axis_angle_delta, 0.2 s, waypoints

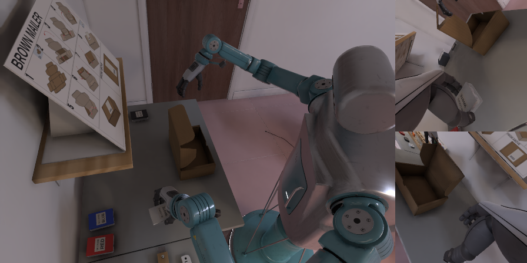R 588 -341 163, -3 -4 -100, 70 71 -5, 74, tips 15 3 124, 21 92 125, 4 92 125. L 551 202 101, 26 19 -95, -60 80 0, 48, tips 15 -15 124, 21 -78 125, 4 -79 125. Base. Camera 446 498 822, 7 -67 -73, -98 -20 9

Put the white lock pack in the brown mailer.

right position: 0.0 0.0 0.0; gripper: 7.5; thumb: 0.0 0.0 0.0; index: 0.0 0.0 0.0; middle: 0.0 0.0 0.0
left position: -3.3 -4.2 0.8; rotation: -0.20 0.27 -0.94 2.1; gripper: 3.3; thumb: 0.1 -1.0 -0.2; index: 0.0 0.6 -0.1; middle: 0.0 0.5 -0.1
base: 0.0 0.0 0.0
